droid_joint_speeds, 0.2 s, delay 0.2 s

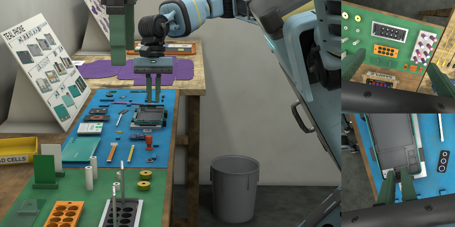R joints 133 67 -111 114 -78 69 -48, 459 -300 42, 0 25 -97, 100 0 0, 11. L joints 14 128 30 92 127 -97 20, 451 422 322, 0 0 -100, 0 100 0, 110. Torso joints 365. Base. Camera 346 1258 477, 4 -95 -29, -100 -4 0

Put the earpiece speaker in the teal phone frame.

[-0.02, 0.00, -0.01, 0.00, -0.02, -0.02, 0.00, 0.91, 0.00, 0.00, 0.00, 0.00, 0.00, 0.00, 0.00, 0.00, 0.000, 0.000, 0.000, 0.00]
